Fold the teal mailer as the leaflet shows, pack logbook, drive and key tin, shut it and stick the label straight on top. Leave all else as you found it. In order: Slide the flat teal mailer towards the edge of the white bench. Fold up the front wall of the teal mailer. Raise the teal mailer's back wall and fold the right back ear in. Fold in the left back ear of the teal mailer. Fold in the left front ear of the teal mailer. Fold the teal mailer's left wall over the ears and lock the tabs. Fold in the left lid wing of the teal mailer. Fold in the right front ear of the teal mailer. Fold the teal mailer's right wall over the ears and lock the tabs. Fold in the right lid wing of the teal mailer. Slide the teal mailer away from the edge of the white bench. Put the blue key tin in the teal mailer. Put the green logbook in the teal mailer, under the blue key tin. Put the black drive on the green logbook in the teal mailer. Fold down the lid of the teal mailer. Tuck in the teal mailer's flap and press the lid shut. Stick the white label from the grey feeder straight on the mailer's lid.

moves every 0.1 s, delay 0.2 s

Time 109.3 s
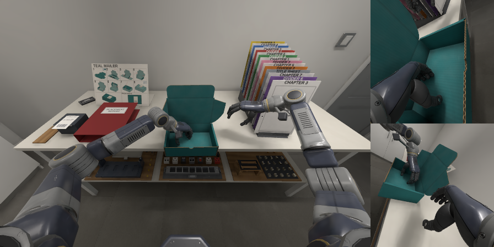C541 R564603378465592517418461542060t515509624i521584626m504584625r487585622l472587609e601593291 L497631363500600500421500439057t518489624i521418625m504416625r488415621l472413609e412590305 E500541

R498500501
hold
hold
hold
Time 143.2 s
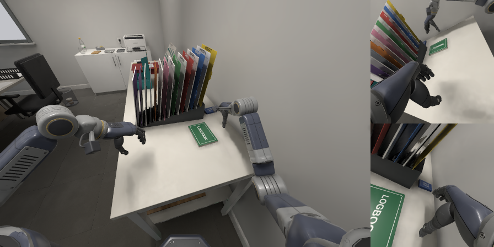C541 R552612388500597523498477597096t515488623i521606624m504605625r487605622l473599605e572615293 L449599327506600506429509430056t515488624i521418626m504418625r488417622l473416609e377585259 E500541

B509487519
R501500499 B518476535
B523470543
B520474537
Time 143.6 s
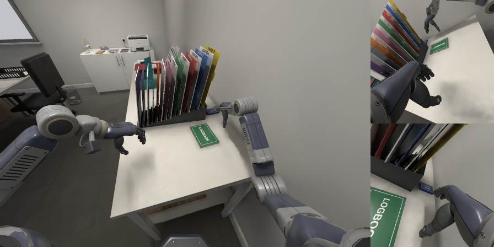C541 R553611389500597523498477597096t515488623i521606624m504606625r487606622l472604602e574616294 L450599328507600506429509430056t515488624i521418626m504418625r488417622l473416609e378585261 E500541

B511485520
hold
hold
hold
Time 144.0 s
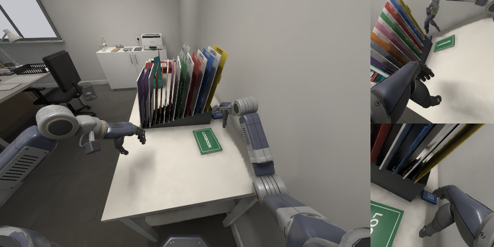C541 R551612387500598522498478597096t515488623i521606624m504606625r487606622l472604602e571615291 L449599326506600505429508430056t515488624i521418626m504418625r488417622l473416609e375585257 E500541

hold
hold
hold
hold
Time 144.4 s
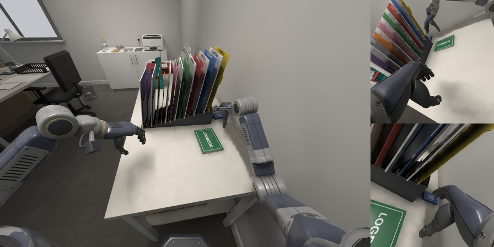C541 R552612388500597522498478597096t515488623i521606624m504606625r487606622l472604602e572615293 L449599327507600506429509430056t515488624i521418626m504418625r488417622l473416609e377585259 E500541

hold
hold
hold
hold
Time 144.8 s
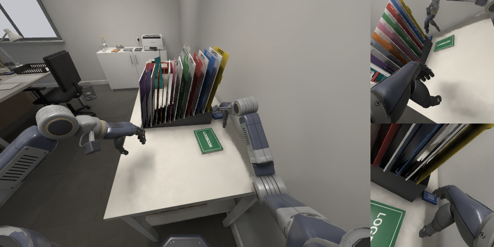C541 R552612388500597523498477597096t515488623i521606624m504606625r487606622l472604602e572616293 L450599327506600506429509430056t515488624i521418626m504418625r488417622l473416609e377585259 E500541

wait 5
R510510513494491498500
R519520527488483496500
R519521533489485497500
R512518533494490498500
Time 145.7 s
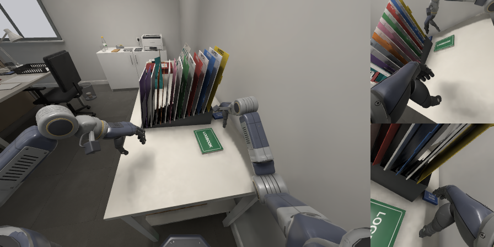C541 R555615392501599516489484598096t515488623i521606624m504606625r487606622l472604602e574610297 L450599327507600506429509430056t515488624i521418626m504418625r488417622l473416609e377585259 E500541

R506515533498495499500
R502513532
R499510529
R498508523
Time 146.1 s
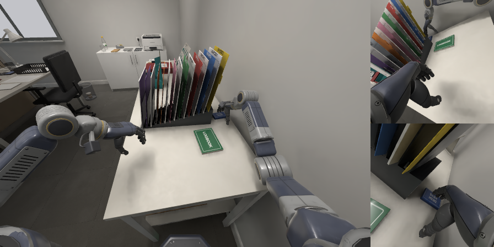C541 R559623406501600507476494597096t515488623i521606624m504606625r487606622l472604602e571597306 L450599327506600506429509430056t515488624i521418626m504418625r488417622l473416609e377585259 E500541

R499508513
R500510504
R500511499
R500511498
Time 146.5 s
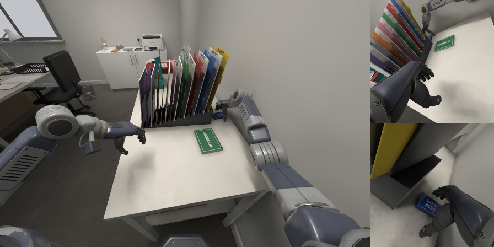C541 R559627415501600507476493597096t515488623i521606624m504606625r487606622l472604602e568591310 L450599327506600506429509430056t515488624i521418626m504418625r488417622l473416609e377585259 E500541

R500506499
R500502499
hold
hold
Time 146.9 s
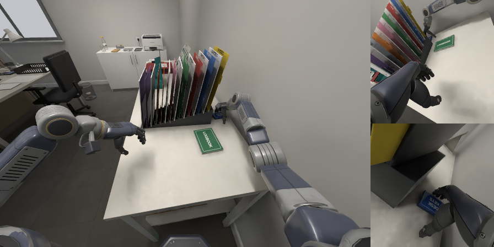C541 R558631415501600508476493597096t515488623i521606624m504606625r487606622l472604602e567592309 L449599327506600506429509430056t515488624i521418626m504418625r488417622l473416609e377585259 E500541

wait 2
R500500494499501500500t500512502i500489501m500493500r500494500l500496503
R499500490t500518502i500484501m500488500r500488500l501491505
R499500489499501500500i500491501m500488500
R499501490499501500500t501513500i500505500m500488500r500490499l500492503
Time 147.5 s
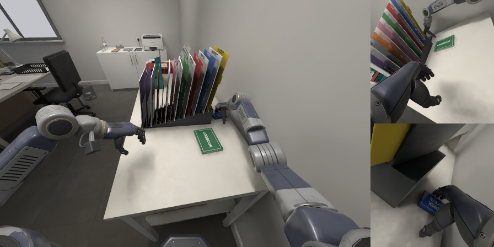C541 R558631414502600507477494597092t514493624i521599625m504602625r487602622l472602603e568594308 L450599327506600506429509430056t515488624i521418626m504418625r488417622l473416609e377585259 E500541

R499501491499501501500t501511500i500508500m500488500r500489500l500492503
R499501490499501501500t502513500m500488500r500488500l500490502
R499501490499502501500t502512500m500488500r500488500l500484501
R499502489t502500500i500499500m500496500r500497500l500492501
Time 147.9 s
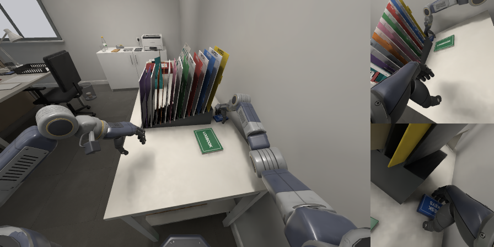C541 R558631410501600505478495597069t514509624i521600625m504586625r487587622l472590609e569598306 L450599327506600506429509430056t515488624i521418626m504418625r488417622l473416609e377585259 E500541

R499502489499501500500t501507499i500493501m500499499r500504500l500506500
R499502489498501500500t500518498i500488502m500497499
R500502490t500524496i499486502m500494499
R500502490499501501500t501519497m500491499r500497500
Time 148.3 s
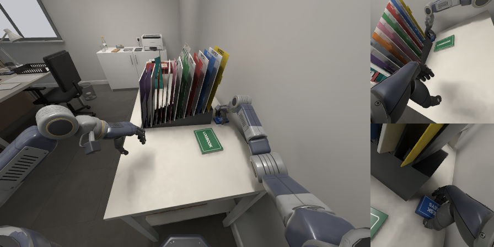C541 R557631406501600504480497598059t515515624i521596626m504583625r487585622l472586610e570601304 L450599327506600506429509430056t515488624i521418626m504418625r488417622l473416609e377585259 E500541

R499502490498502501500t500518496i500492499m501483497l500497500
R499502489m501482497r501494500
R499502489498501500500t499519495l500497500
R499502490
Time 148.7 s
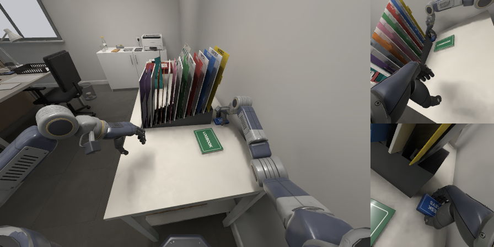C541 R557631402500600502482498598051t516520624i521586627m503585625r487586622l472586610e571605302 L450599327506600506429509430056t515488624i521418626m504418625r488417622l473416609e377585259 E500541

R500502494
R501503497
hold
hold
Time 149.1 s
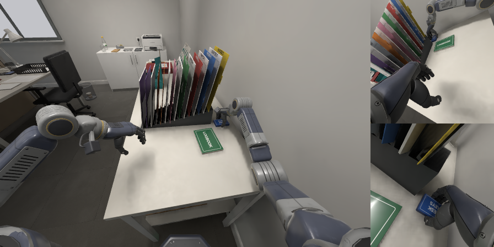C541 R556631399500600501482499598051t515519624i521585626m503584625r488585622l472584610e571606301 L450599327506600506429509430056t515488624i521418626m504418625r488417622l473416609e377585259 E500541

Rt498521495i500496500m501485498r500496499
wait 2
R501492495499501500500
R501482491499503500500
R500471485500505501500e506497500
R498466477500508500500t497521495r500495500
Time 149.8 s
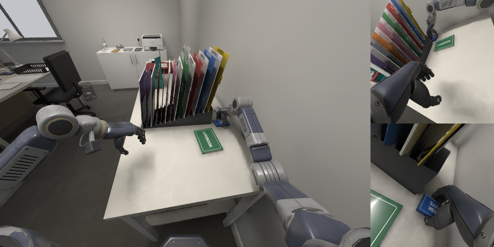C541 R556628397501600500485500599051t515519624i521585626m504584625r487585621l472584610e572606300 L449599327506600506429509430056t515488624i521418626m504418625r488417622l473416609e377585259 E500541

R497466469500511500500
R497467464499513500500
R497468461499514500500
R497470461500514500500
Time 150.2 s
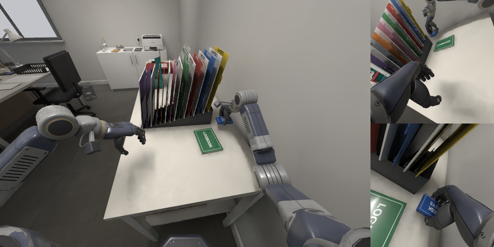C541 R555614385500600500500500600051t514519624i521585626m504584625r487585621l472584610e574608298 L449600327506600506429509430056t515488624i521418626m504418625r488417622l473416609e377585259 E500541

R498482475500510500500
R499493491
hold
hold
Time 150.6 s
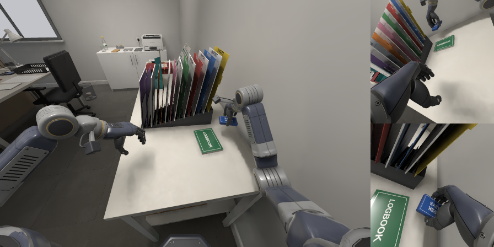C541 R554606375500600501515499599051t514519624i521585626m504584625r487585621l472584610e573609298 L450600327506600506429509430056t515488624i521418626m504418625r488417622l473416609e377585259 E500541

hold
Lt500506501i500492499m500497500
Lt499521499i500476495m500484498r500491499l500496499
Lt499535492i500462487m500469492r500475495l498484495
Lt500536485i500465484m500462486r500464489l498474488
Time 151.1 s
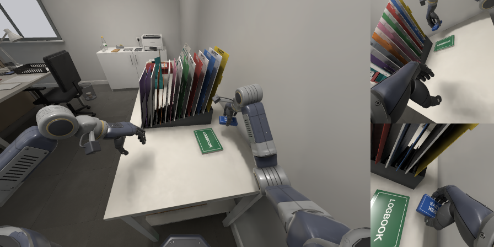C541 R554606375500600500514500599051t514519624i521585626m504584625r487585621l472584610e573609298 L450600327506600506429509430064t514493625i521413625m504416625r488416622l473415609e377585259 E500541

Lt500526485i500479489m500469485r500466486l498471481
Rt497521495m502485497 Lt498513489i500490493r500479489l499477482
Lt501505495r500489493l499487488
Lt502502497i500498498l499494493
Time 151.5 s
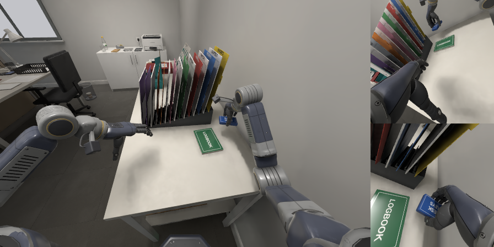C541 R554606375500600500514500599051t514519624i521585626m504584625r487585621l472584610e573609298 L450600327506600506429509430096t514533610i521373610m503373610r488376609l470385593e377585259 E500541

R501500497 L504500500500501500500t502496503i500504504m501504504r500504504l501503503
R502499490501500500500 L520502508500504501500t500495505i500510509m501510509l502505506
R503499483502500500500 L538504516500507501500t500492507i500503503m500503502r500506504l501502502
R503499480503499500500 L546506519499509501500t500496503i500502501m500501500r500506504l500502502
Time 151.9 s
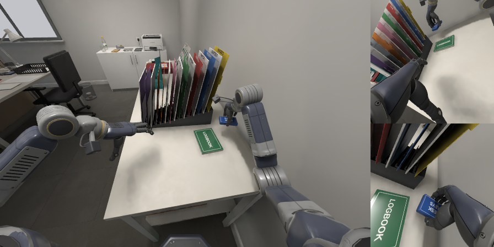C541 R554606374500600501514499599051t513519624i521585626m505584625r487585622l472584610e574610297 L451600328506600506428509431096t515534609i521373610m504372611r488372608l471380589e378585263 E500541

R504499479504499500500 L547506520500509501500t500500499i500503502m500503503r500504503l500502502e521490547
R503498479504500499500 L546505519500509501500t500499501m500504504e524490545
R503498478503500499500 L546505519500509501500t500498501m500504503r500501501e530493544
R503498479503500500500 L546506519500509501500t500497502e532495540
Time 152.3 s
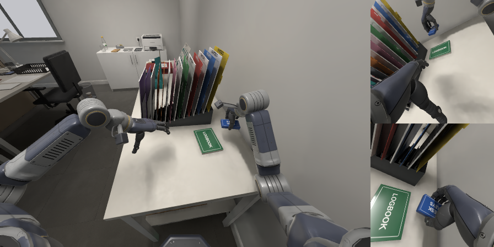C541 R555605365501600506513494599051t513519624i521585626m505584625r487585622l472584610e574616291 L471603337505600504419506441096t515530612i521379614m504377615r488379612l472384593e387581284 E500541

R503499479503500500500 L546505520500509501500t500498501e535495537
R503499479503500499500 L545505520501509501500i500501501e536495533
R502499479503499499500 L545506519501509500500t500496502i500505502m500503501e540498530
R502499479503499500500 L546505519500509500500t500500501i501500500m500501500e542498527
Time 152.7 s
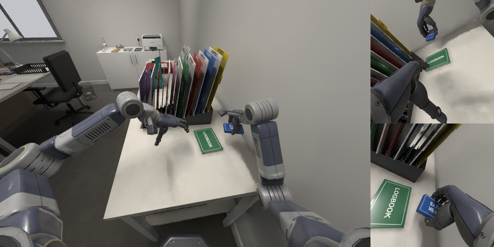C541 R556605357502599511514489598051t513519624i521585626m505584625r487585622l472584610e575620286 L491605346503600502412504453096t515526615i521380616m504380617r488380613l472384593e402578300 E500541

R503499479503500500500 L546505519500509501500t500501500i500499499m500499500e546497525
R503498479503500499500 L545505520500509501500e547496521
R503498479503500499500 L545505520500509500500m500499500e550496518
R502498480503499500500 L545505520500509500500e552495514
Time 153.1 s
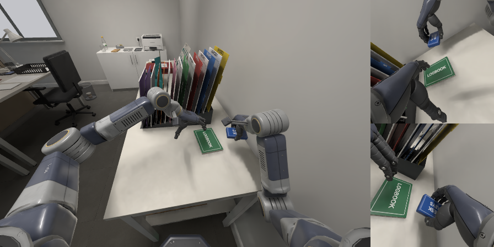C541 R557605348502599516513484598051t513519624i521585626m505584625r487585622l472584610e575625280 L511608355502600501406502466096t515526616i521381616m504380617r488380613l472384593e422576312 E500541

R502499481503499500500 L541505518501508501500
R501499487 L525503510501505500500
hold
L498499500
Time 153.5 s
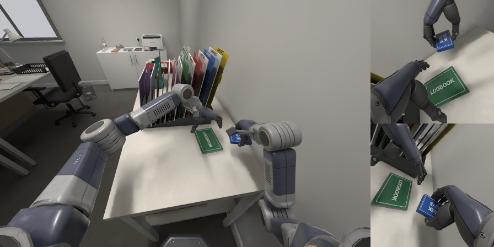C541 R558604340502598521512479597051t513519624i521585626m505584625r487585622l472584610e574628275 L529610363501600500402501478096t515526615i521381616m504380617r488380613l472384593e442574316 E500541

Rt499522495m500485497r500495500
L499499499
hold
hold
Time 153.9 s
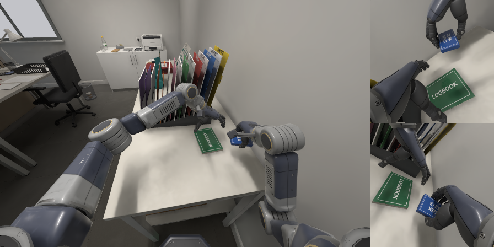C541 R559604340503598521512479597051t513519624i521585626m504584625r487585622l472584610e575628275 L530610363501600500402502479096t515526615i521381616m504380617r488380613l472384593e442574316 E500541

hold
hold
hold
L498516498
L498534497
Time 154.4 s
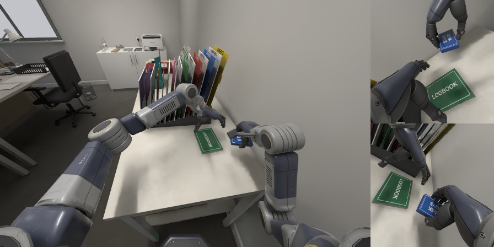C541 R558604340503598521512479597051t513519624i521585626m504584625r487585622l472584610e574628275 L530610363502600500402502479096t515526615i521381616m504380617r488380613l472384593e442574316 E500541

L498541497
L498538498e499518496
L499530499e501512497
L499520499
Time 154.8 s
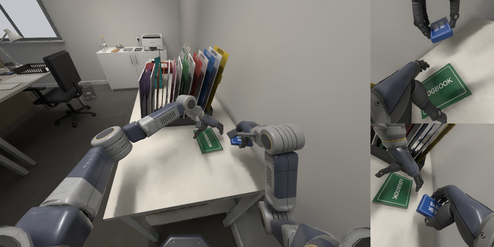C541 R558604340503598521512479597051t513519624i521585626m504584625r487585622l472584610e574628275 L530626363501600500402501479096t515526615i521381616m504380617r488380613l472384593e441583314 E500541

L499510498
L499503499
hold
Lt500497501i500503502m500505503r500504503l500505504
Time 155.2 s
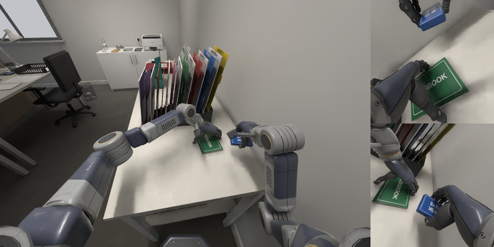C541 R558604340503598521512479597051t513519624i521585626m504584625r487585622l472584610e574628275 L529632363501600500402501479096t515526615i521381616m504380617r488380613l472384593e441586313 E500541

Lt500488507i500511508m500512508r500512508l500512509
Lt500488507m500512507r500512507l500511508
Li500513507m500512505r500512505l500507504
Lt500491503i500507503m500502500r500501500
Rt500522495 L499501499500500501500t500478506i500510504m500502500r499500500
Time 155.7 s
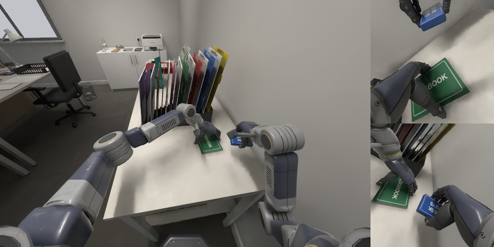C541 R558604340503598521512479597051t513519624i521585626m504584625r487585622l472584610e574628275 L530632363502600500402502479096t515519620i521388622m504390624r488390620l472397603e441586314 E500541

Lt500466507i500514504m500505500r500501500l499497499
Lt500464506i500519505m500508501
Lt500466505m500509501r501504501
Lt500467505
